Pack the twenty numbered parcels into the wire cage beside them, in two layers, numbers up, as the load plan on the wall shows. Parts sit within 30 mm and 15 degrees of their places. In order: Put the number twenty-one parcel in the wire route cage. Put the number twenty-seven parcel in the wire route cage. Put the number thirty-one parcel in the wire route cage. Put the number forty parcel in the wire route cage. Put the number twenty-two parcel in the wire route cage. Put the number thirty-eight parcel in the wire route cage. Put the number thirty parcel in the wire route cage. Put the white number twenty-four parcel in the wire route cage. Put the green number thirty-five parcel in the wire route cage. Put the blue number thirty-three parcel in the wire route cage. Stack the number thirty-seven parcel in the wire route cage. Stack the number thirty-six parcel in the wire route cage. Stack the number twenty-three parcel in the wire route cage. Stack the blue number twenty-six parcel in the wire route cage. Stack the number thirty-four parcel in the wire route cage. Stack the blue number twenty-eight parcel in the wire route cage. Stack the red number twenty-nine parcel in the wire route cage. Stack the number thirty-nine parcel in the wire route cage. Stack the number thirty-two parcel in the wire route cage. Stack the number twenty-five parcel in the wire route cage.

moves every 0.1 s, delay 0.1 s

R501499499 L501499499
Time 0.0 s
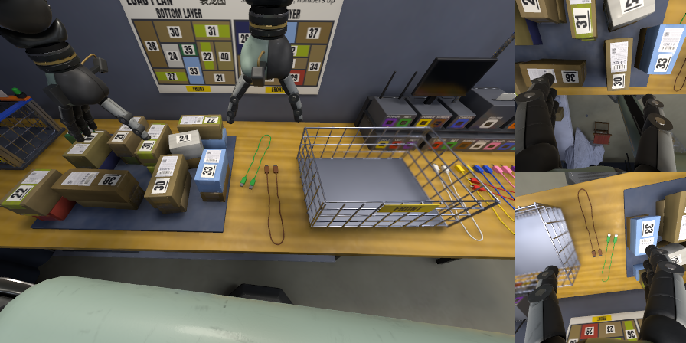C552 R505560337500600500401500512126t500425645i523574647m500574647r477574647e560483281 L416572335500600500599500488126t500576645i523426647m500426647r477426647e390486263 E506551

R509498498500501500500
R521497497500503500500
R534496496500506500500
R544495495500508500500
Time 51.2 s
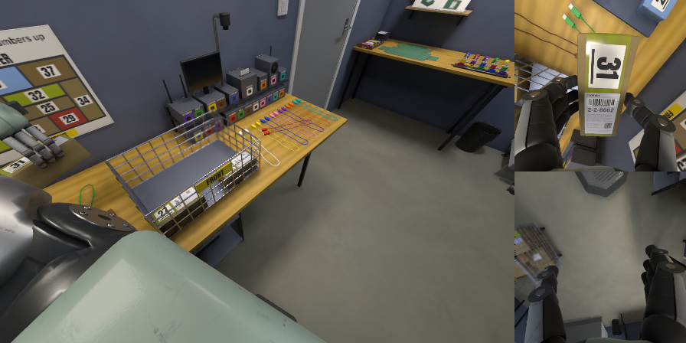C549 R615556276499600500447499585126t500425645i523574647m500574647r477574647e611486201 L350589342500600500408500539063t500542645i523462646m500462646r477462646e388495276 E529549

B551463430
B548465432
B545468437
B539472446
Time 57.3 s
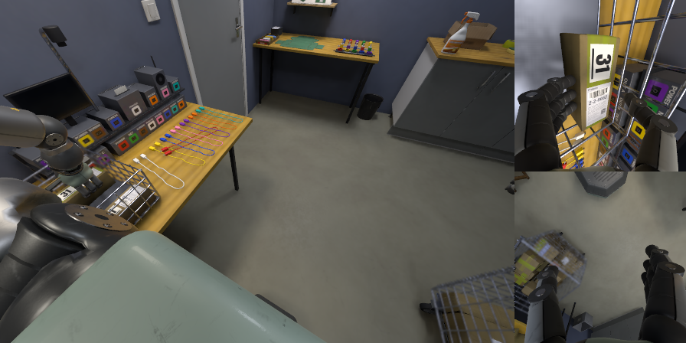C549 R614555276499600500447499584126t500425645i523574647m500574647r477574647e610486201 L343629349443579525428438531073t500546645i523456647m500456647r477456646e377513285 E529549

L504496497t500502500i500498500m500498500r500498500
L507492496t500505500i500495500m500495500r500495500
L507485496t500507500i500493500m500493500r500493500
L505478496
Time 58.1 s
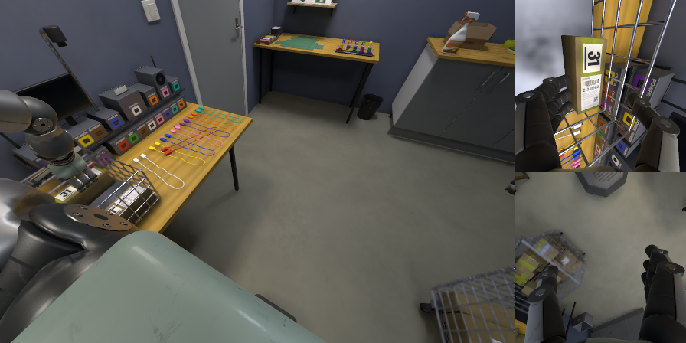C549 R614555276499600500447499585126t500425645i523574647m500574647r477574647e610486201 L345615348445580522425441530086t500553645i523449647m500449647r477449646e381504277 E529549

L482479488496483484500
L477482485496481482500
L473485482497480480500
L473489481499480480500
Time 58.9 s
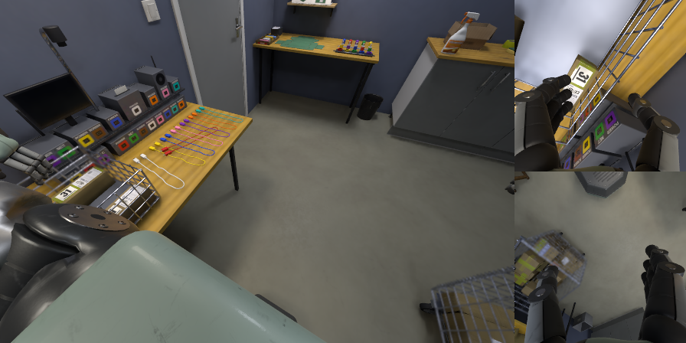C549 R614555276499600500447499584126t500425645i523574647m500574647r477574647e610486201 L325604335491600499402491482086t500553645i523449647m500449647r477449646e378510279 E529549

L491498492502493493500
hold
hold
hold
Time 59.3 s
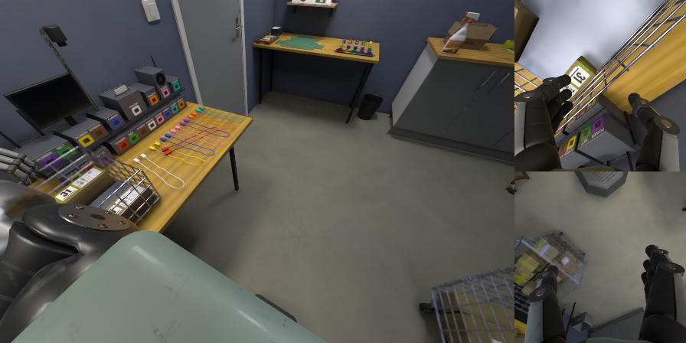C549 R614555276499600500447499584126t500425645i523574647m500574647r477574647e611486201 L322603332500600500404501473086t500553645i523449647m500449647r477449646e377512280 E529549

hold
hold
B499501502
B494505509
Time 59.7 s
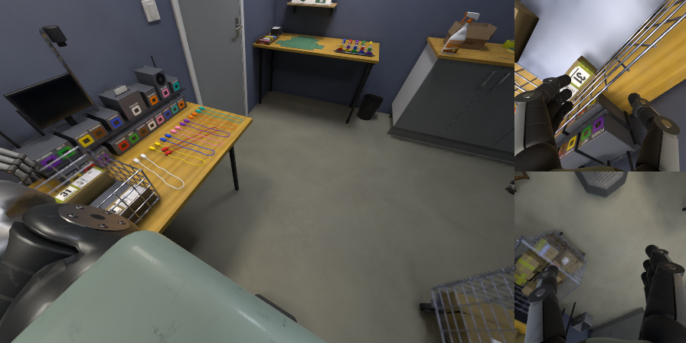C549 R614555276499600500447499585126t500425645i523574647m500574647r477574647e610486201 L322603332500600500404500473086t500553645i523449647m500449647r477449646e377512280 E529549

B488511520
B481516531
B475521541
B470525549
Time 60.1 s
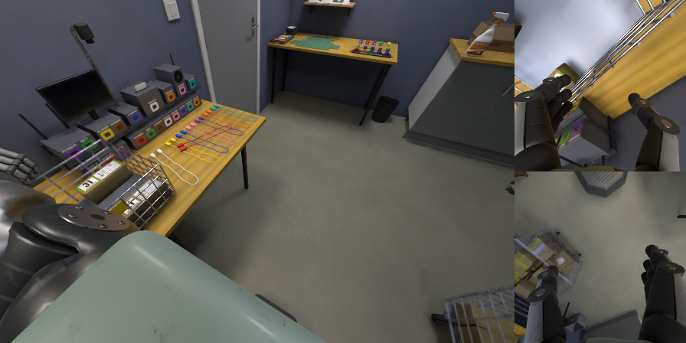C549 R613556276499600500446499584126t500425645i523574647m500574647r477574647e609486200 L321603332500600500404500473086t500553645i523449647m500449647r477449646e376512279 E529549

B465529557
L500499499 B460532565
B456534571
B454535573
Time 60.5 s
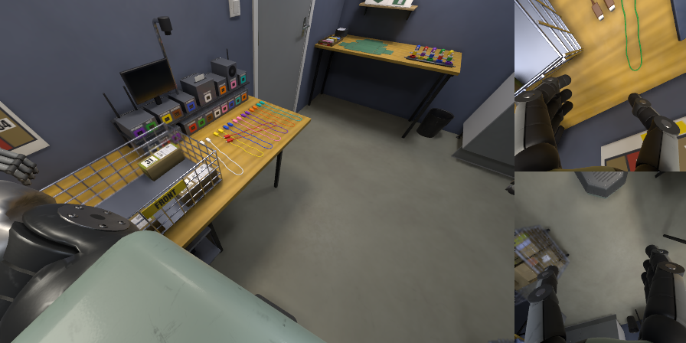C549 R614555276499600500447499585126t500425645i523574647m500574647r477574647e610486200 L321603331500600500404500473086t500553645i523449647m500449647r477449646e376512279 E529549

B452537576
B451538578
B451538579
B452537577
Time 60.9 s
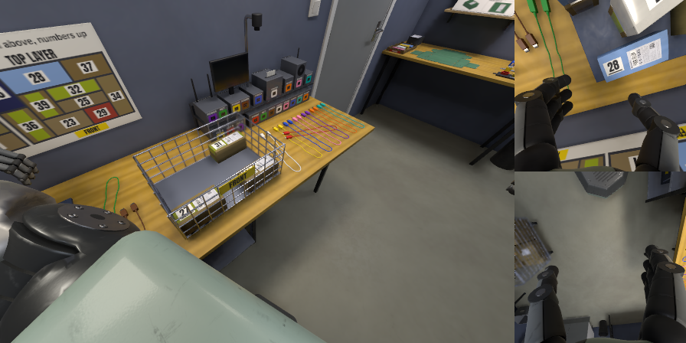C549 R614555276499600500447499585126t500425645i523574647m500574647r477574647e611486201 L322603332500600500404500473086t500553645i523449647m500449647r477449646e377512279 E529549

B454536574
B458534569
B461531563
B466527555
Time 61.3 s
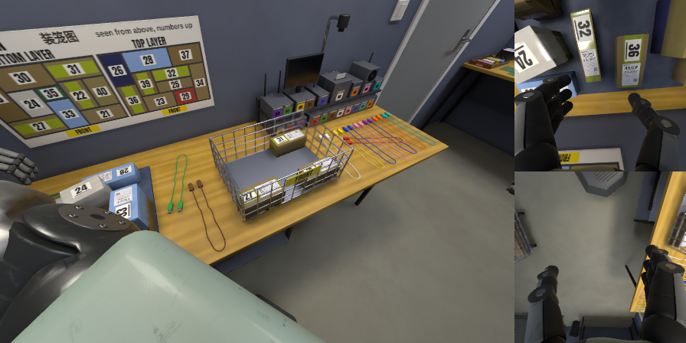C549 R615555276500600500447500585126t500425645i523574647m500574647r477574647e611486201 L322604332500600500404500473086t500553645i523449647m500449647r477449646e378512280 E529549

B471523547
B477520539
B483515529
B489509519
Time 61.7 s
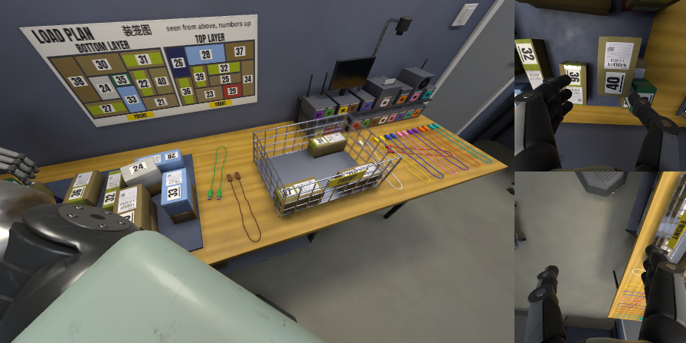C549 R615555276500600500447499585126t500425645i523574647m500574647r477574647e611486202 L322603332500600500404501473086t500553645i523449647m500449647r477449646e378512280 E529549

B496504508
hold
hold
hold
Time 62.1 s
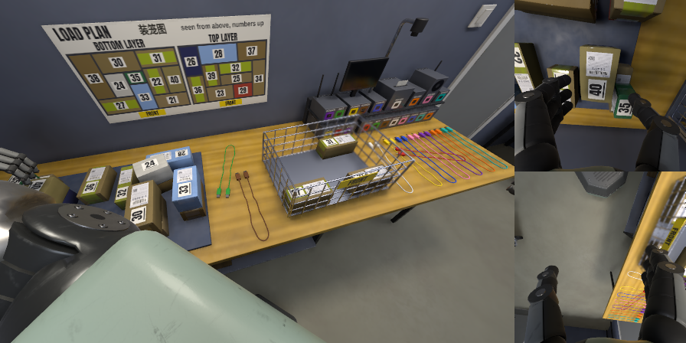C549 R614556276499600500447499585126t500425645i523574647m500574647r477574647e610486201 L322603332500600500404500473086t500553645i523449647m500449647r477449646e377512280 E529549

hold
hold
hold
hold
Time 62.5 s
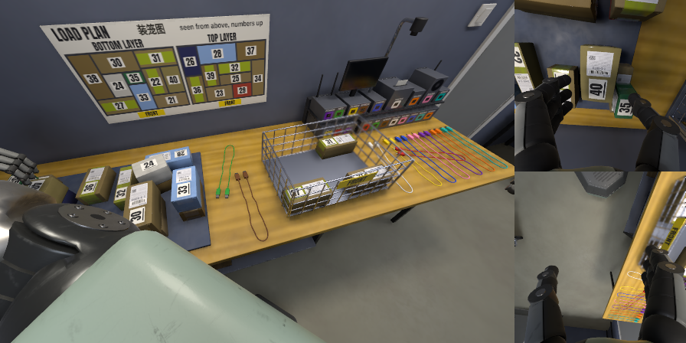C549 R614555276499600500446499584126t500425645i523574647m500574647r477574647e611486201 L322604332500600500404500473086t500553645i523449647m500449647r477449646e377512280 E529549

hold
L504507498
L505517497500501500500
R499499498 L504526497
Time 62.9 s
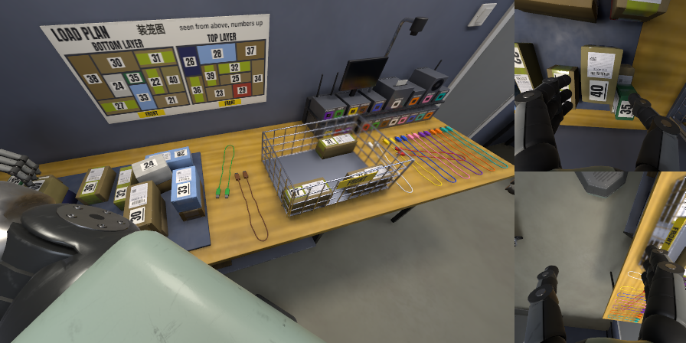C549 R614555276499600500447499585126t500425645i523574647m500574647r477574647e610486201 L323607332500600500403500474086t500553645i523449647m500449647r477449646e375513279 E529549

L502529498
L502527499
L502523499
L501517498
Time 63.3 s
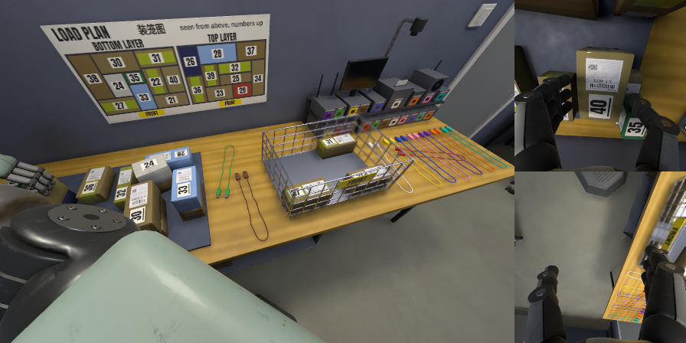C549 R614555276499600500447499584126t500425645i523574647m500574647r477574647e610486201 L324619332500600500403500474086t500553645i523449647m500449647r477449646e373519279 E529549

L501512498
L500506498
hold
hold
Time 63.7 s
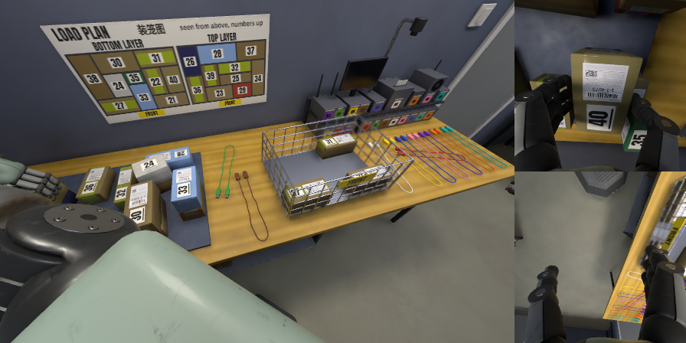C549 R614555276499600500447499585126t500425645i523574647m500574647r477574647e610486201 L324623331500600500403500474086t500553645i523449647m500449647r477449646e372521279 E529549

hold
hold
hold
L500498499
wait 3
Lt500494500i500503500m500504500r500504500
Lt500492500i500507500m500507500r500507500
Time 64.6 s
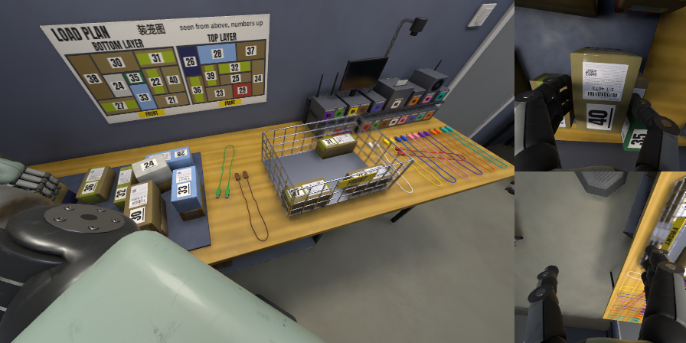C549 R614555276499600500447499584126t500425645i523574647m500574647r477574647e610486201 L324623331500600500403500474085t500552645i523449647m500449647r477449646e372521279 E529549

Lt500494500i500510500m500510500r500505500
Lt500502500i500505500m500505500r500505500
Li500499500m500500501r500505500
Li500499500m500499500r500505500
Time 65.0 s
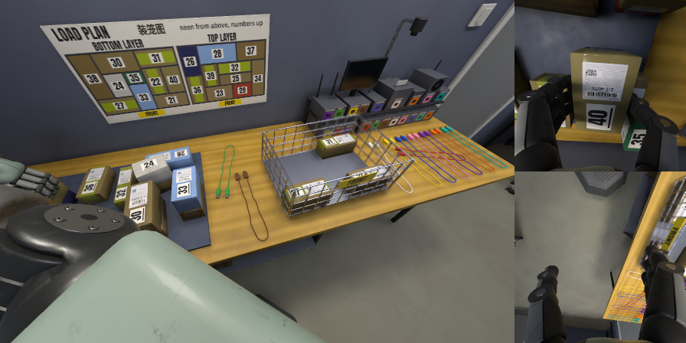C549 R614555276499600500447499584126t500425645i523574647m500574647r477574647e610486201 L324623332500600500403500474077t500550645i523455647m500455647r477455646e372521279 E529549

Lt500497500i500502500m500502500r500501500
Lt500490500i500506500m500506499r500503500
Lt500484500i500508500m500508500r500506500
Li500508500m500508500r500508500
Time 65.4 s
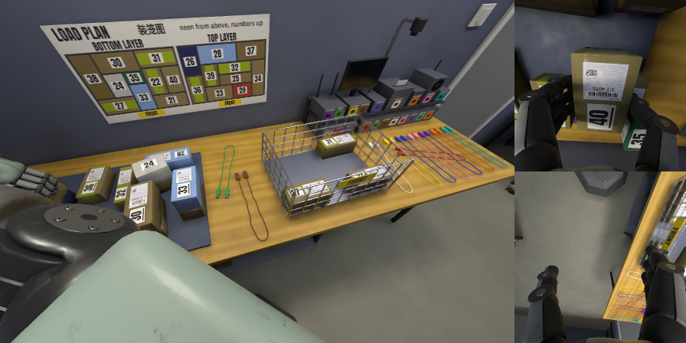C549 R614555276499600500447499584126t500425645i523574647m500574647r477574647e610486201 L324623331500600500403500474074t500548645i523456647m500457647r477457646e372521279 E529549

L502492498t500485499i500510499m500510499r500510499
L503480499500501500500m500510499
L509469502500506501500
L520463505500513501500t500485499
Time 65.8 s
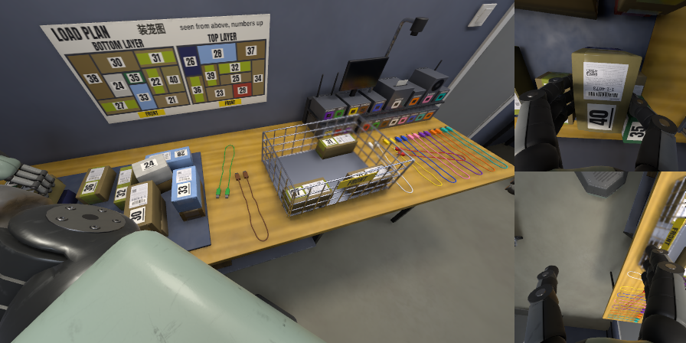C549 R614555276499600500447499585126t500425645i523574647m500574647r477574647e611486201 L326616332500600500402500478072t500548645i523458647m500458646r477458646e374516277 E529549

L530463509500519500500
L537468513500523499500
L541474515500525500500
L543479516500527500500
